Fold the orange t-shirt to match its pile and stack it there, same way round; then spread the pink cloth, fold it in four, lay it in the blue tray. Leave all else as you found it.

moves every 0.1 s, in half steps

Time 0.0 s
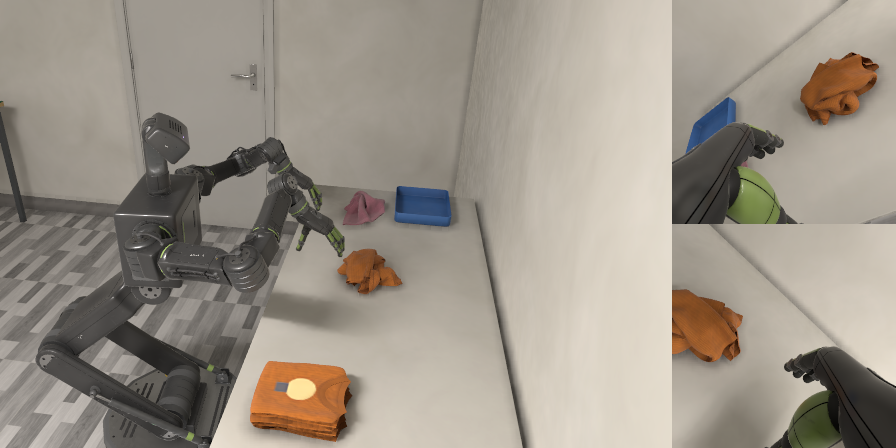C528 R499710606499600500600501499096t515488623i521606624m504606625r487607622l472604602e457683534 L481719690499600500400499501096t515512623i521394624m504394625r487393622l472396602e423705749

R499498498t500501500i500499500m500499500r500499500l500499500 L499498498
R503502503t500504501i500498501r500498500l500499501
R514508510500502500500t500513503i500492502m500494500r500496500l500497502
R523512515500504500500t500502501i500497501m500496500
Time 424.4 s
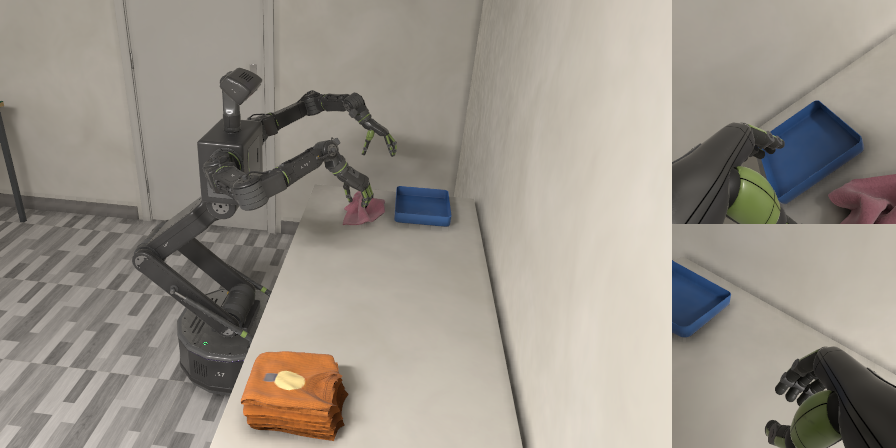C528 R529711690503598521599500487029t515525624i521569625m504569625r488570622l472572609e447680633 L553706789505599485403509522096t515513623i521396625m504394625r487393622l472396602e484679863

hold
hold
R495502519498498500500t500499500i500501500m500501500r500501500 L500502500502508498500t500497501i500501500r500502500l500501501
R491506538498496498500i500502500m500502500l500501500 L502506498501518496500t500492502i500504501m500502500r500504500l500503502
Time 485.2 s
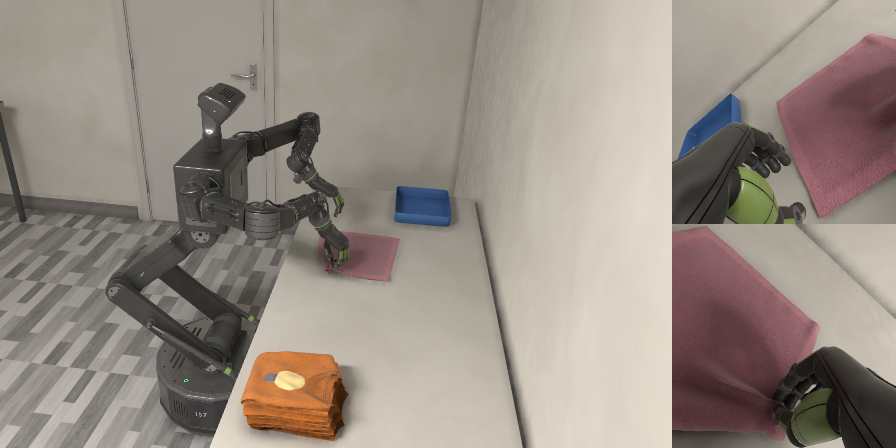C528 R510752657482598503597518482001t515542622i521558624m504558624r488556622l472557609e460683593 L505740722507600499401507514043t515482624i521424625m504424625r488424622l472422609e482683802

R502482500504500518500
R502482500502500518500
R504482499503500520500
R504484499505500520500
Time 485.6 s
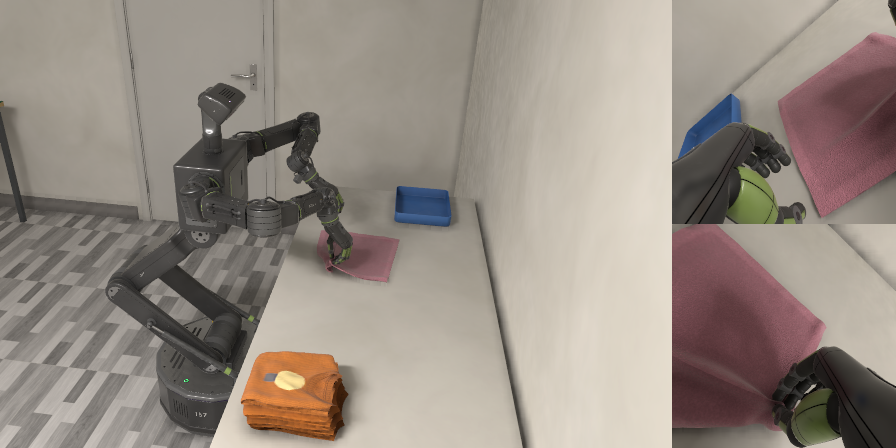C528 R511748658468595506593532483001t515542622i521558624m504558624r488556622l472557609e461682595 L505740722507600499401507514043t515482624i521424625m504424625r488424622l472422609e482683802

R504484499505500520500i499493498e510492513
R504486497503500520500e512492516
R506488497502500518500r500499500
R506490499502500518500m500498500
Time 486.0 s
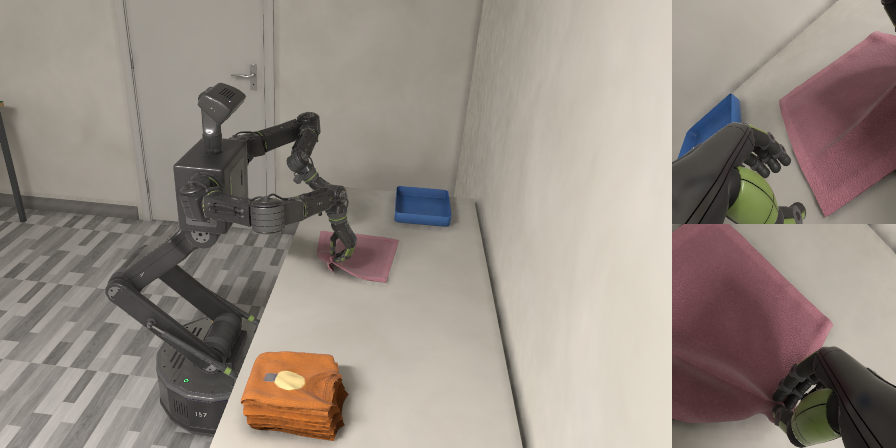C528 R511746657456590508588545484000t515542622i521557624m504558624r488556622l472557609e463680597 L505741722507600499401507514043t515482624i521424625m504424625r488424622l472422609e482683802

R506490499502500516500t502510497
R504492499502500516500
R502494500504500514500l500499500
R502496500504500512500t502510496i499492498m501498499r500499500
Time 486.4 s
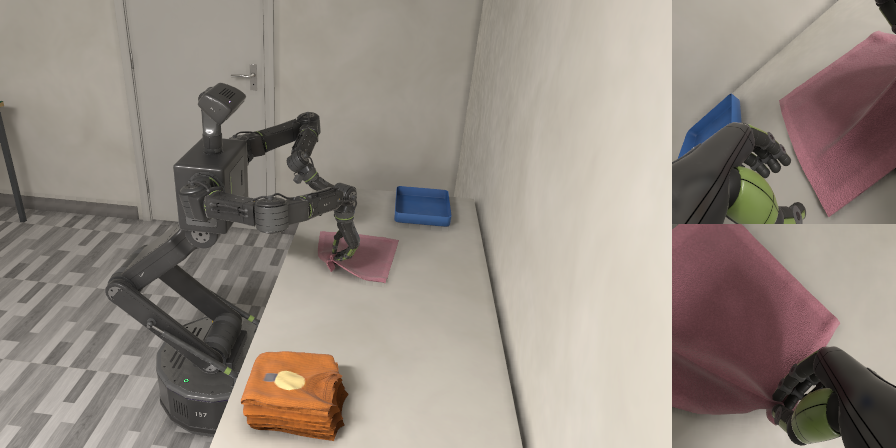C528 R512744657445583510581556485000t515543622i521558625m504557624r488555622l472557609e465681600 L505740722507600499401507514043t515482624i521424625m504424625r488424622l472422609e482683802

R502496500m501497499
Rt502511496l500499500
Ri500492497r500499500
Rl500499500
R498498498i500491497m500497499
hold
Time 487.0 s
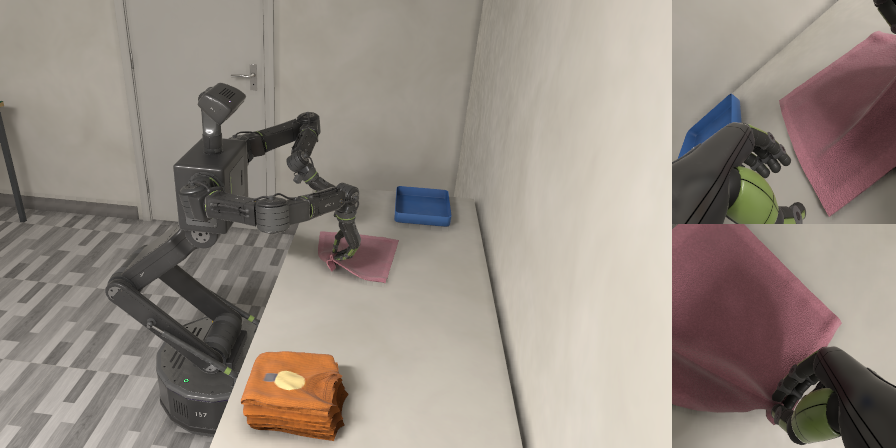C528 R513744657443582510580558485000t515542623i521557625m504557624r488553622l472555609e466682601 L505740722507600499401507514043t515482624i521424625m504424625r488424622l472422609e482683802

hold
Rt501512495r500499500l500499500
Rm500497499
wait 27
R508494497
R517490492
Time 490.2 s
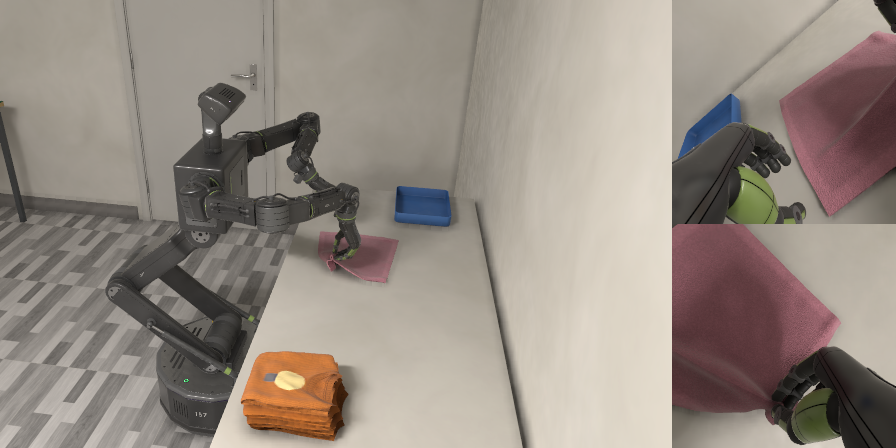C528 R513744657443582510580557485000t515542623i522557625m504557625r488552622l472554609e466682601 L505740722507600499401507514043t515482624i521424625m504424625r488424622l472422609e482683802

R519492491500498500500
R519498491
R517506494
R515516494
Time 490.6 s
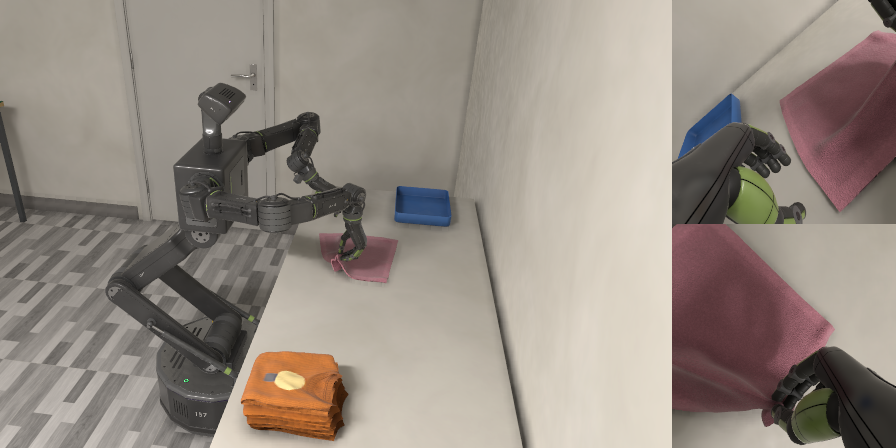C528 R518743655443582510581558486000t515542623i522557625m504557625r488552622l472554609e468682603 L505740722507600499401507514043t515482624i521424625m504424625r488424622l472422609e482683802

R511524494
R508526497
R504514497
R498504500
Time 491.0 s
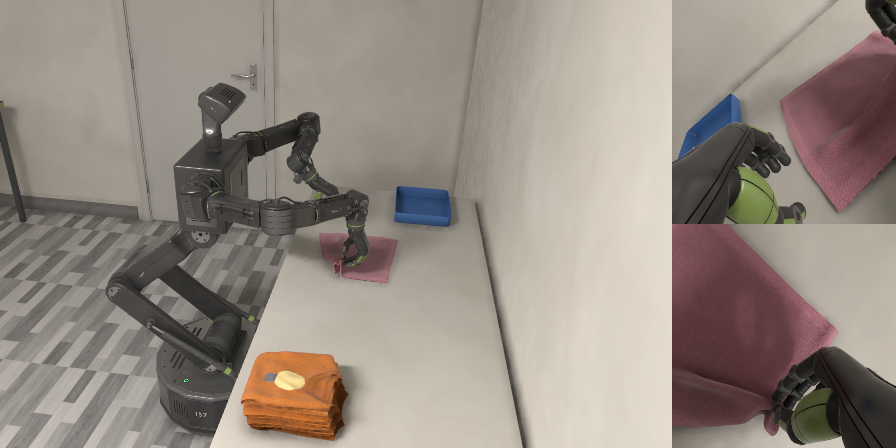C528 R520749654443582510580558486000t515542623i522557625m504556625r488552622l472554609e469685604 L505741722507600499401507514043t515482624i521424625m504424625r488424622l472422609e482683802

hold
hold
hold
R500502498497500492500e498492498
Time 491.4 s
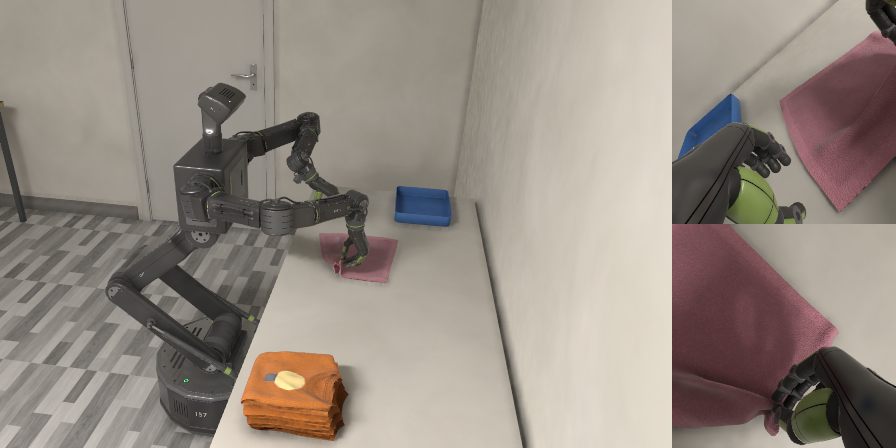C528 R520749655443582510581558486000t515542623i522557625m504556625r488552622l472554609e469685604 L505740722507600499401507514043t515482624i521424625m504424625r488424622l472422609e482683802

R501508496496502486500e493492491
R501510496498502484500e492498489
R502508498498500484500
R500504500499500490500
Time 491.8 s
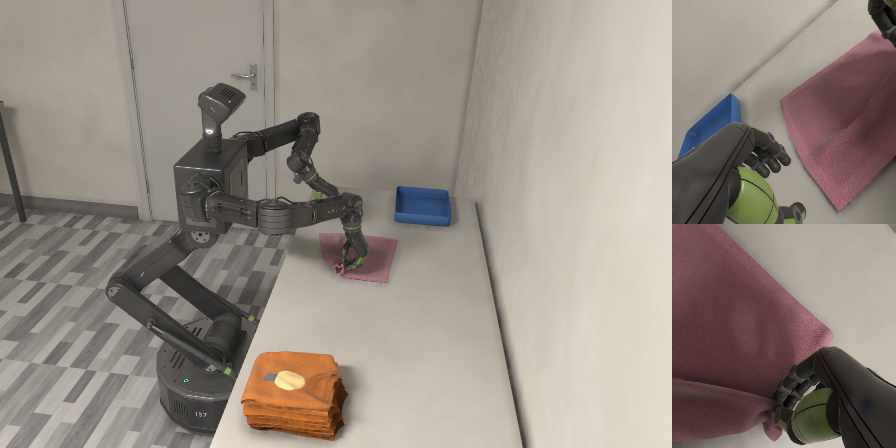C528 R521751654453588508586548484000t515542623i522557625m504557625r488552622l472554609e467684601 L505741722507600499401507514043t515482624i521424625m504424625r488424622l472422609e482683802

hold
hold
R498498498500500498500
R496496499499500496500t501506498i499495498m500499499r500503500l500503500
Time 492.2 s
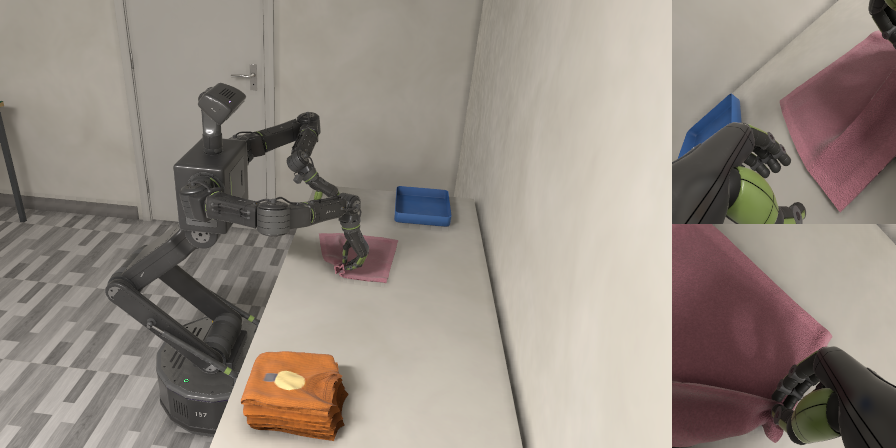C528 R521752654455589508587546484000t515542623i522557625m504557625r488552622l472554609e467684601 L505740722507600499401507514043t515482624i521424625m504424625r488424622l472422609e482683802

R494494501499498494500t500496500i499501499m500504500r500508500l500507500
R494494501499498494500t500489502i500505500m500506501r500510500l500507500
R496496501499500494500t500484502i500509500m500509501r500508499l500509500
R496496501499500494500i500507501m500506501r500507500l500508500
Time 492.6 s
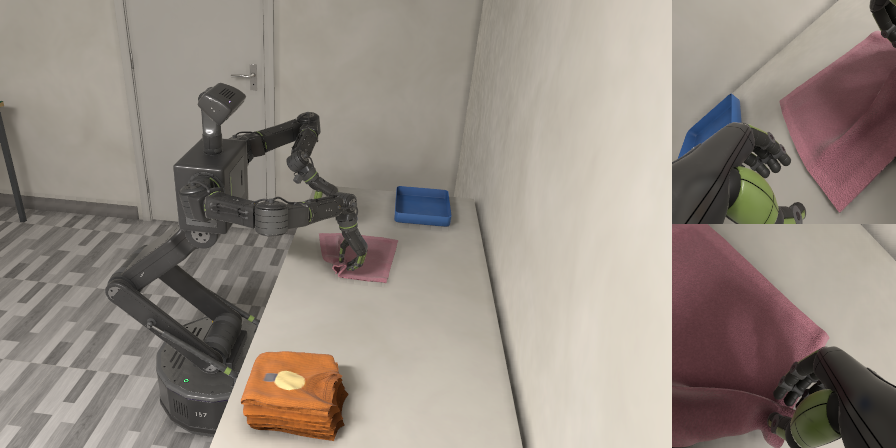C528 R521751654459591507589542484019t515530624i521564625m504564625r488563621l472564609e465683599 L505740722507600499401507514043t515482624i521424625m504424625r488424622l472422609e482683802

R494494501499500494500t500492500i500506500m500506500r500507500l500508500
R496492499499500494500t500496500i500504500m500504500r500506500l500506500
R496492499499500494500t500497500i500504500m500504500r500505500l500505500
R496494501499500496500
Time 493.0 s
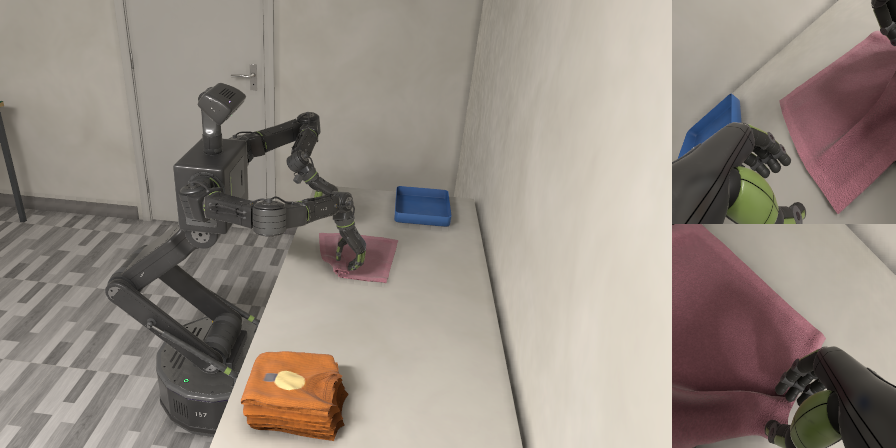C528 R520750654462592507591538484029t515525624i521569625m504569626r488569621l472571609e464683598 L505740722507600499401507514043t515482624i521424625m504424625r488424622l472422609e482683802

R496494501
R498496500500500498500t500499500
hold
hold
hold
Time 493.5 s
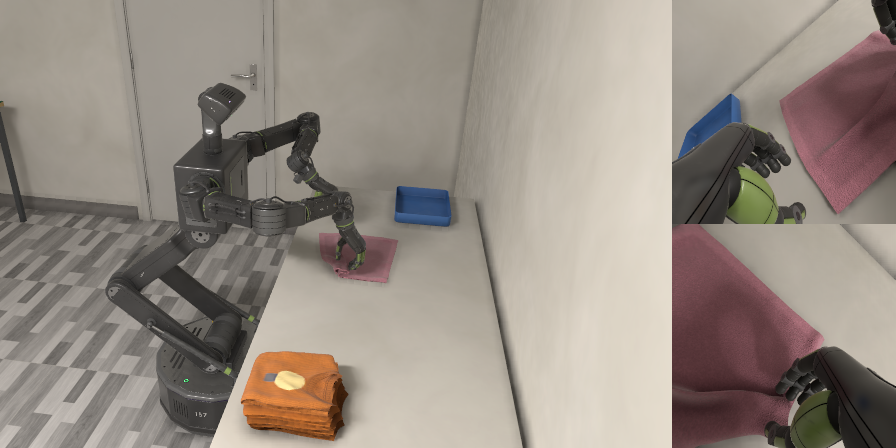C528 R520750654464593506592537484031t515524624i521570625m504570626r488571621l472573609e464682598 L505740722507600499401507514043t515482624i521424625m504424625r488424622l472422609e482683802

R494488501499500494500t500499500i500501500m500501500r500501500l501501500
R488478500498500486500t500497500i500503500m500503500r500503500l501503500
R486470500497500480500l500503500
R484468500497500480500t500496500i500503500m500503500r500503500l500503500
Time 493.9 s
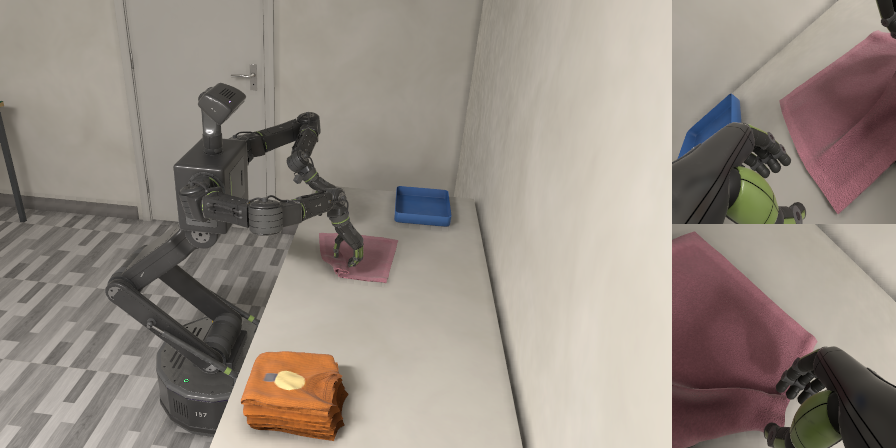C528 R519747654470595505594531484035t515522624i521572625m504572626r488573622l473574609e461680595 L505740722507600499401507514043t515482624i521424625m504424625r488424622l472422609e482683802

R484468500497500478500i500502500l500502500
R486470500495502478500t500497500i500503500m500502500r500502500l500503500
R488472500496502482500i500502500r500502500l500502500e484480490
R488476502498500486500
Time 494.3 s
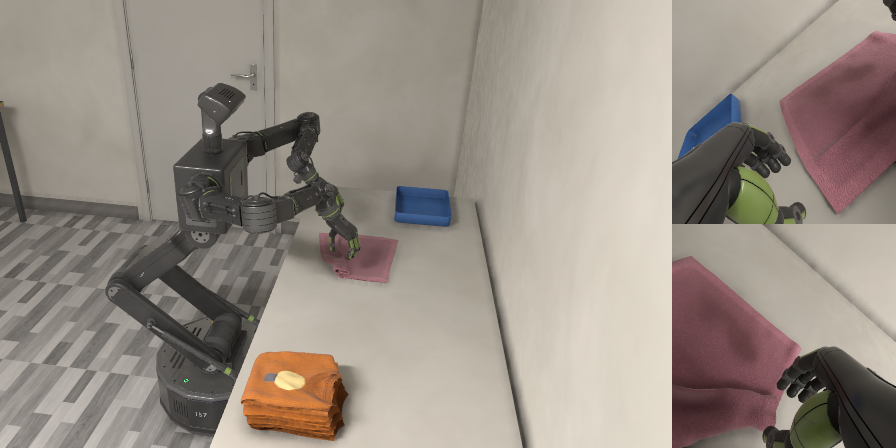C528 R517740654487599502598513482042t515518624i521576625m504575626r488576622l473578609e457677592 L505740722507600499401507514043t515482624i521424625m504424625r488424622l472422609e482683802

R492484501499500490500
hold
R498498500500500500500
hold
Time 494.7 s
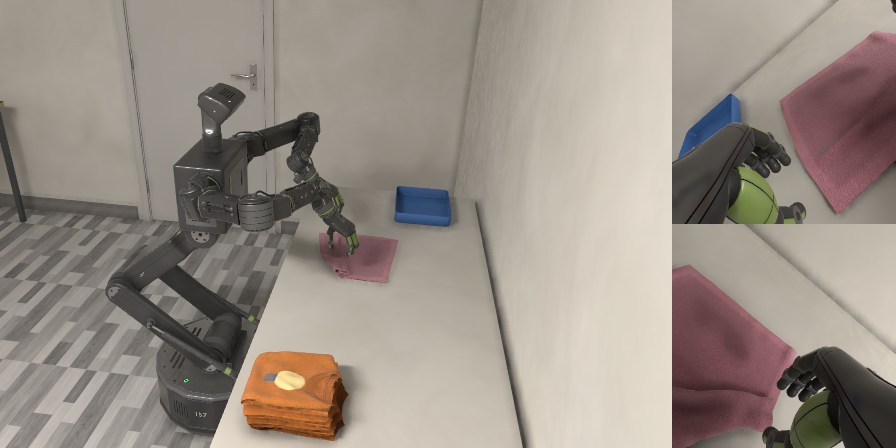C528 R516738654491600502598509482042t515518624i521576625m504575626r487576622l473578609e456676591 L505740722507600499401507514043t515482624i521424625m504424625r488424622l472422609e482683802

R498498500500498500500t500499500i500501500m500502500r500501500l500501500
R493500495499494494500
R489500491500488486500t501497500i500503500m500503500r500503500l500503500
R486502490500484482500
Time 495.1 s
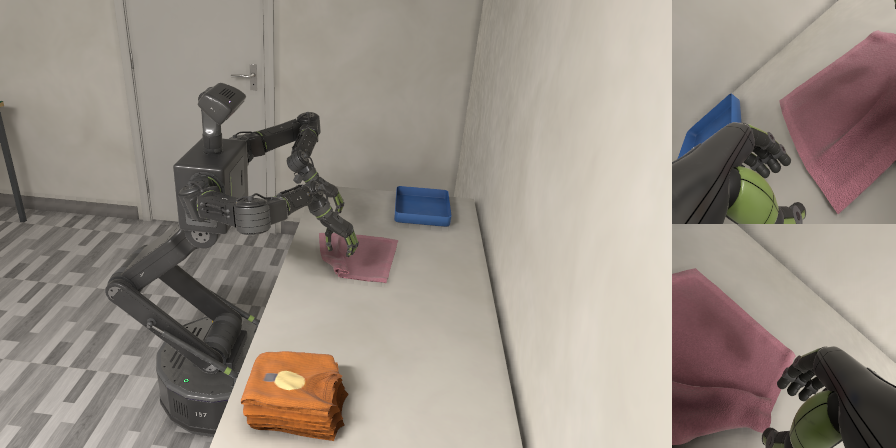C528 R515738653498600501599502488047t515516624i521578625m504578626r487578622l472580609e454677589 L505740722507600499401507514043t515482624i521424625m504424625r488424622l472422609e482683802

R486504490499482480500t500496500i500504500m500503499r500504500l500504500
R486506490501482478500
R487508492501480476500t500496500i500504500m500504500r500504500l500504500
R489508491501478476500
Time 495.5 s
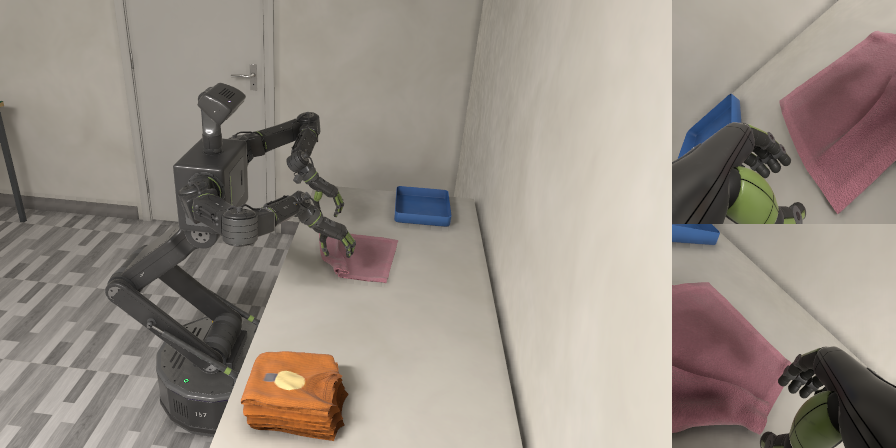C528 R513740651513599502599487501053t515513624i521581625m504581625r487582622l472584609e446682582 L505740722507600499401507514043t515482624i521424625m504424625r488424622l472422609e482683802

R491510491501478476500t500496500i500504500m500504500r500503500
R491510493500478474500r500502500l500502500
R494512497502478473500t500496500i500503500m500504500r500503500l501500501
R495514497505480475500l501500500
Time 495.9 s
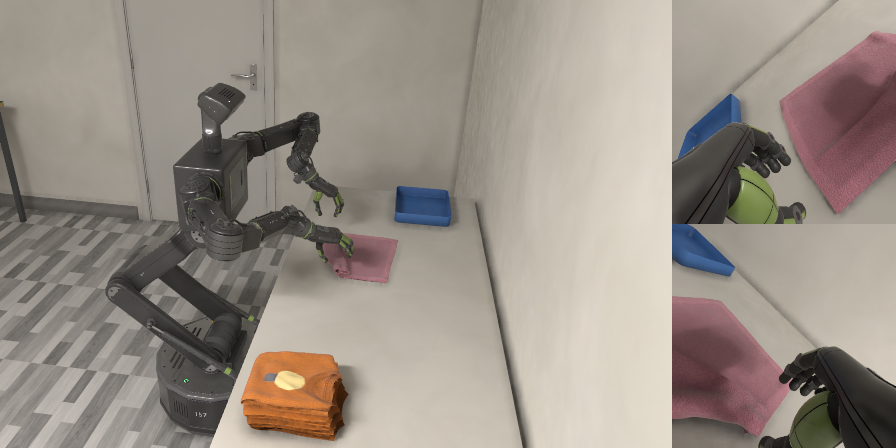C528 R513742649531595507593468517061t515509624i521585625m504585625r487585622l472587609e437689576 L505740722507600499401507514043t515482624i521424625m504424625r488424622l472422609e482683802

R497516496505480477500t500497500i500503500m500503500r500504500l501501500
R499516496507480479500l500503499
R499516496507482479500t500497500i500503500m500502500r500503500
R500514498505484481500t500498500l499503499
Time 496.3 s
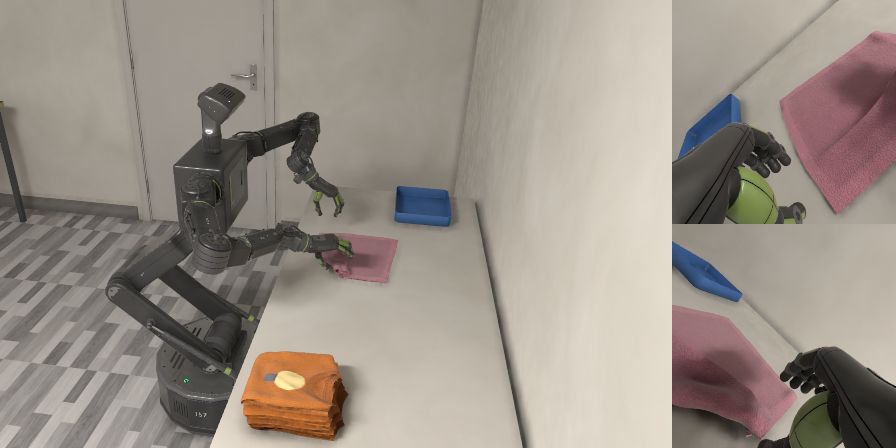C528 R513746649545588517583452529067t515506624i521588625m504588625r487589622l473589609e429697572 L505740722507600499401507514043t515482624i521424625m504424625r488424622l472422609e482683802

R500512498504486485500l500501500
R500506498503492492500
Rl500501500
R500498502
hold
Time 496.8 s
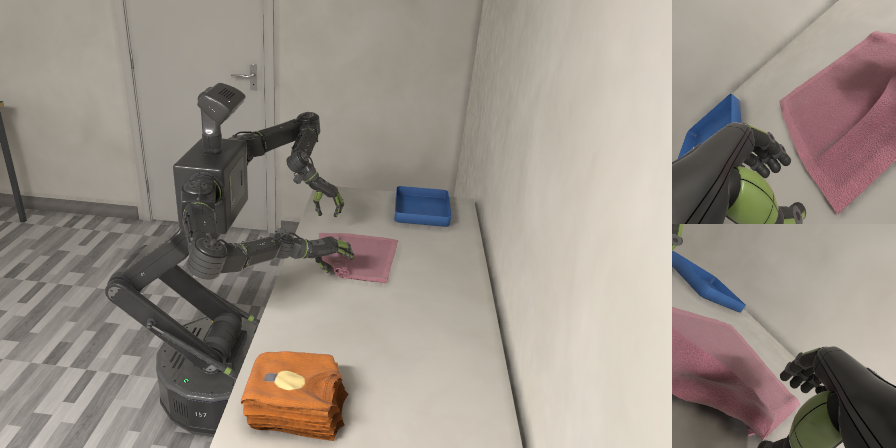C528 R513748649550584522577446533069t515504624i521589625m504589625r487590622l473591609e426700572 L505740722507600499401507514043t515482624i521424625m504424625r488424622l472422609e482683802

hold
hold
hold
R498496502
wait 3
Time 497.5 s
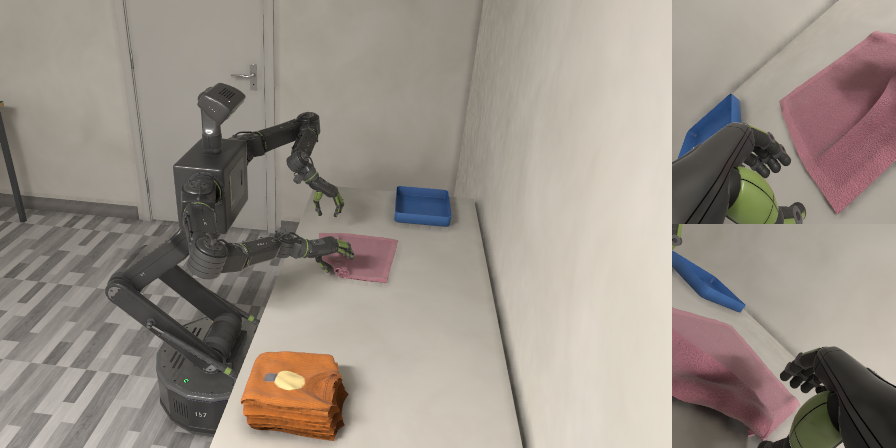C528 R513748649550584522577446533069t515504624i521589625m504589625r487590622l472592608e426700572 L505740722507600499401507514043t515482624i521424625m504424625r488424622l472422609e482683802

R503498504e508494503
R507500507
R511502509
R513502508
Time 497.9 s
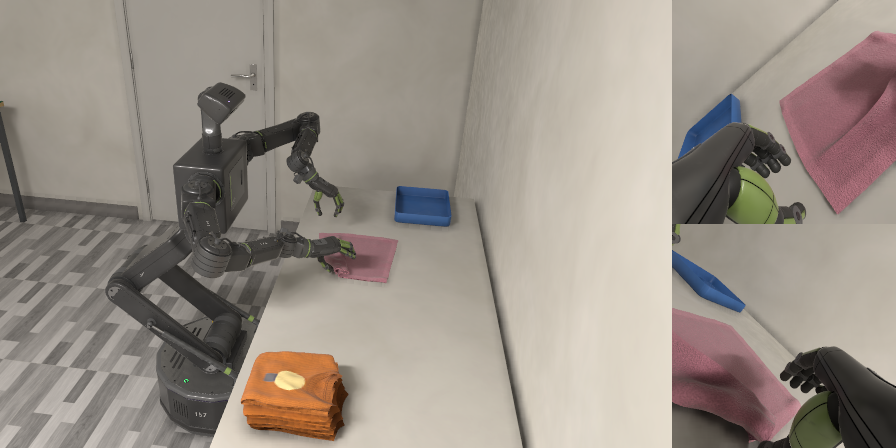C528 R516748650550584522577446533069t515504624i521589625m504589625r487590622l472592608e428700572 L505740722507600499401507514043t515482624i521424625m504424625r488424622l472422609e482683802

R513500508500500498500
R514502510
R514502510
R514502510
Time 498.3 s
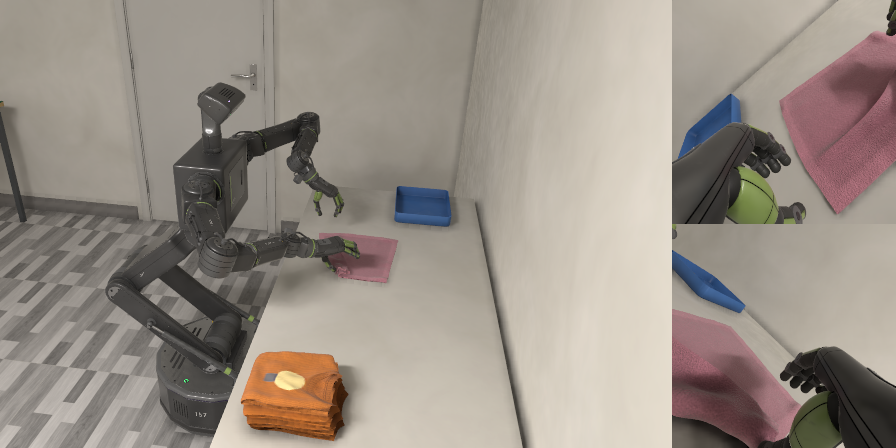C528 R519749652550584522577445533069t515504624i521589625m504589625r487590622l472592608e432701574 L505740722507600499401507514043t515482624i521424625m504424625r488424622l472422609e482683802

R514502510
R511504509
R507506507
R505506503
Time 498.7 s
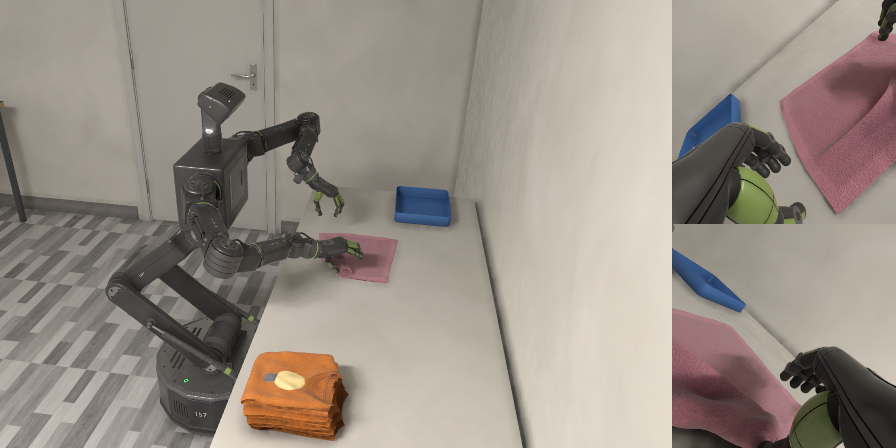C528 R521751654550584522577445533069t515504624i521589625m504589625r487590622l472592608e436702575 L505740722507600499401507514043t515482624i521424625m504424625r488424622l472422609e482683802

hold
R498500500
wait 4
R498500502
hold
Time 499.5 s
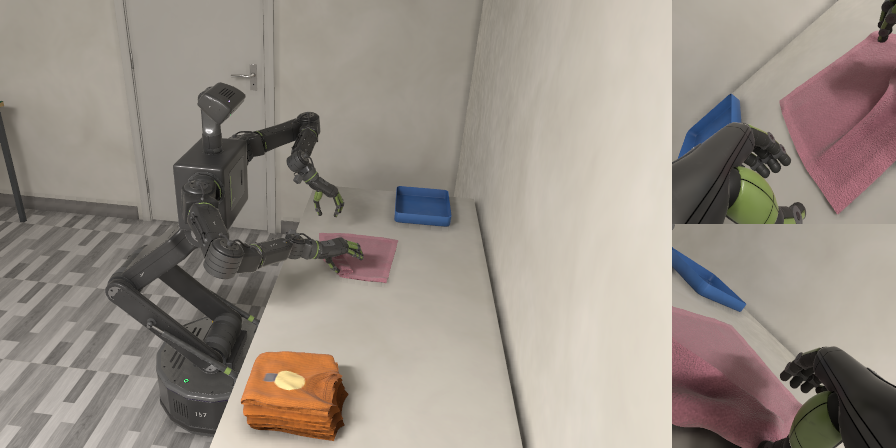C528 R522751654550584522577445533069t515504624i521589625m504589625r487590622l472592608e436702576 L505740722507600499401507514043t515482624i521424625m504424625r488424622l472422609e482683802

hold
R498500500t501500500
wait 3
R500500500t500499500
hold
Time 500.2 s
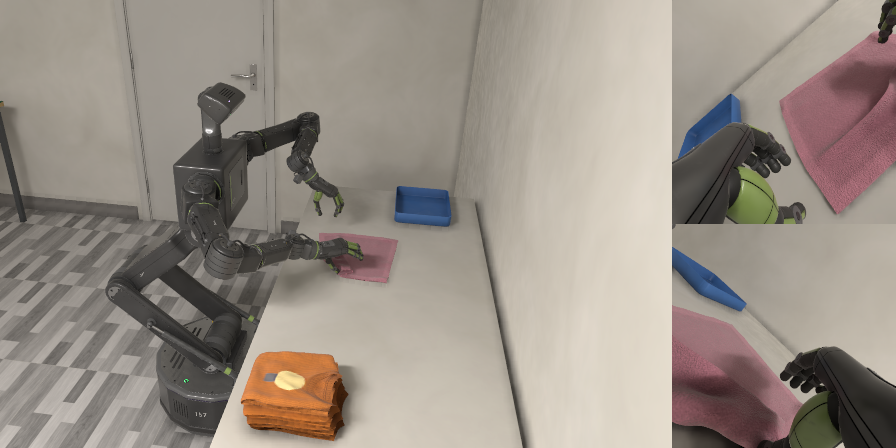C528 R522752654550584521577445533069t515505624i521589625m504589625r487590622l472592608e436703576 L505740722507600499401507514043t515482624i521424625m504424625r488424622l472422609e482683802

R498500502
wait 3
R496500501500502500500t500498500
R494500499498502502500
R490500497499502504500
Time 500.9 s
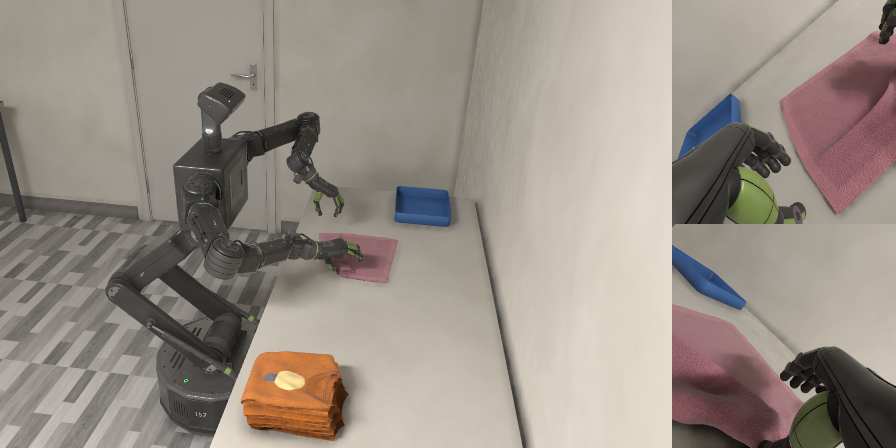C528 R521752654549584521578446532069t515505624i521589625m504589625r487590622l472592608e436702576 L505740722507600499401507514043t515482624i521424625m504424625r488424622l472422609e482683802

R488498498499504504500
R486498498499504504500
R486500498499504504500t500501500
R486500498497504505500
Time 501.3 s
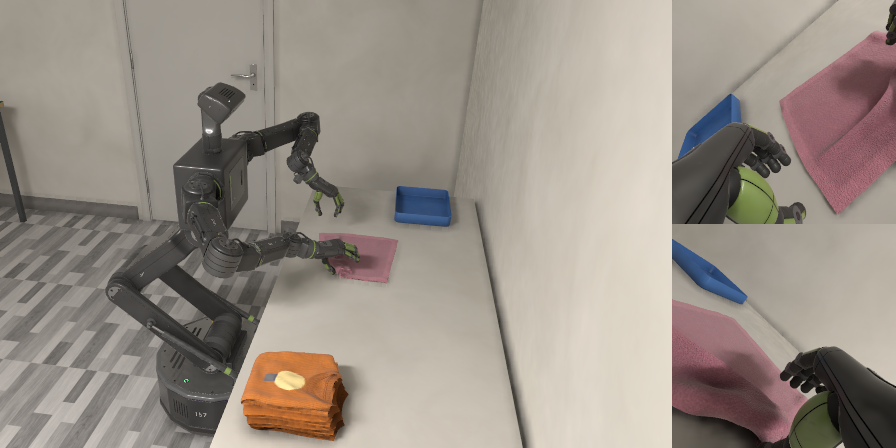C528 R519752653547586519580449531071t515503624i521589625m504589625r487590622l472592608e435701575 L505740722507600499401507514043t515482624i521424625m504424625r488424622l472422609e482683802

R484500498497504506500
R484500498497504506500
R483502496497504506500
R481502497497504506500
